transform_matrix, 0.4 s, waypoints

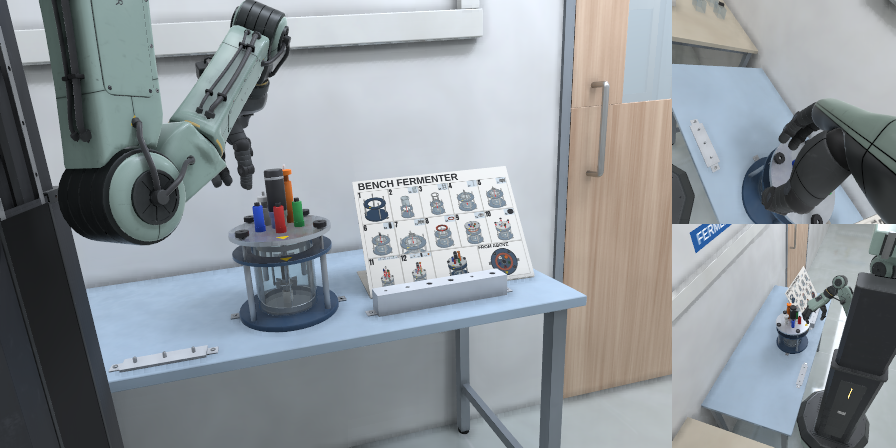R 154 281 341, 2 0 -100, -50 86 -1, 70, tips 19 12 148, 30 101 150, 8 101 149, -13 48 79. Base. Camera 195 -532 439, 17 96 -24, 98 -19 -8
matrix: -0.865 -0.502 0.015 0.154 -0.502 0.865 0.003 0.281 -0.015 -0.005 -1.000 0.341; gripper: 0.070; thumb: 0.019 0.012 0.148; index: 0.030 0.101 0.150; middle: 0.008 0.101 0.149; ring: -0.013 0.048 0.079
base: 0.000 0.000 0.000

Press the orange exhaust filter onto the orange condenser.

done
